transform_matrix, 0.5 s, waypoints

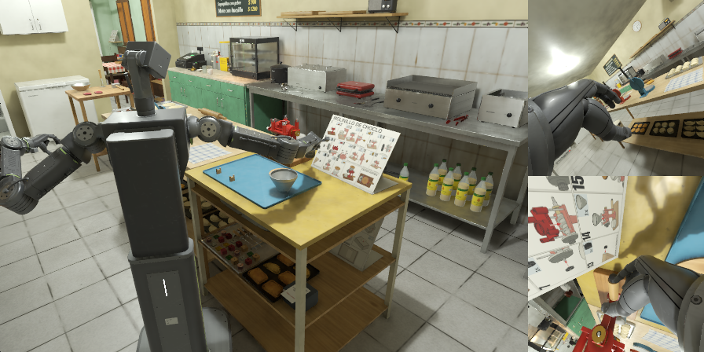R 466 -719 124, 99 -17 0, 0 1 -100, 27, tips 12 12 105, 12 66 106, 6 37 63, -8 34 55, -18 33 50. L 379 472 255, 56 -35 -75, -73 21 -65, 45, tips 12 -10 105, 20 -68 105, 5 -68 105, -9 -34 56, -18 -32 50. Base. Camera -1202 -231 765, 90 -13 -42, -15 -99 -3
right matrix: -0.166 0.004 0.986 0.466 -0.986 0.009 -0.166 -0.719 -0.010 -1.000 0.002 0.124; gripper: 0.027; thumb: 0.012 0.012 0.105; index: 0.012 0.066 0.106; middle: 0.006 0.037 0.063; ring: -0.008 0.034 0.055; little: -0.018 0.033 0.050
left matrix: -0.387 -0.733 0.559 0.379 -0.912 0.215 -0.350 0.472 0.137 -0.645 -0.752 0.255; gripper: 0.045; thumb: 0.012 -0.010 0.105; index: 0.020 -0.068 0.105; middle: 0.005 -0.068 0.105; ring: -0.009 -0.034 0.056; little: -0.018 -0.032 0.050
base: 0.000 0.000 0.000

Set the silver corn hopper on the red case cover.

right matrix: -0.165 0.004 0.986 0.465 -0.986 0.009 -0.165 -0.719 -0.010 -1.000 0.003 0.124; little: -0.018 0.033 0.049
left matrix: -0.388 -0.733 0.559 0.379 -0.912 0.214 -0.351 0.472 0.137 -0.646 -0.751 0.255; ring: -0.009 -0.034 0.055
base: 0.002 0.004 -0.051
